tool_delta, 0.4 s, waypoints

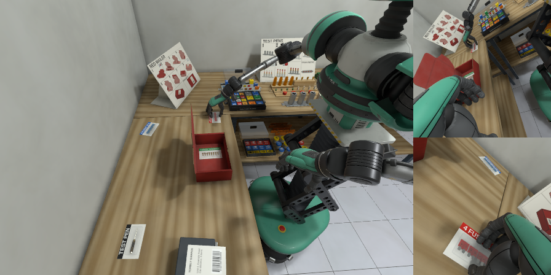R 43 696 916, -1 100 -1, -100 -1 -6, 35, tips 15 17 124, 21 67 125, 4 67 125, -13 66 121, -28 63 109. L 259 466 318, 1 100 0, 32 0 -95, 65, tips 14 -7 124, 21 -86 125, 4 -87 125, -12 -87 122, -27 -89 109. Base. Camera 713, -1 69 72, 100 1 0

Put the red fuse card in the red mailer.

R519503435500500491485t501513498i500492498m500496499r500499500l500500500 L500500500500500500501t500500500i500500500m500500500r500500500l500500500 B500500500
